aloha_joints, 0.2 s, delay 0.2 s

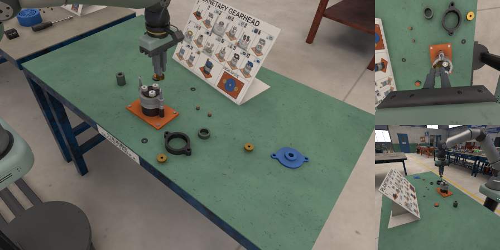R joints 58 35 46 84 -26 72 -97, 535 -263 1013, 0 0 -100, -100 4 0, 13. Torso joints 469. Base. Camera 13 -798 1509, 55 44 -71, 64 -77 3
[1.018, 0.615, 0.810, 1.461, -0.455, 1.259, -1.695, 0.12, 0.469, 0.000, 0.000, 0.000]

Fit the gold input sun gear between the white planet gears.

[1.036, 0.575, 0.833, 1.630, -0.459, 1.142, -1.649, 0.00, 0.469, 0.000, 0.000, 0.000]
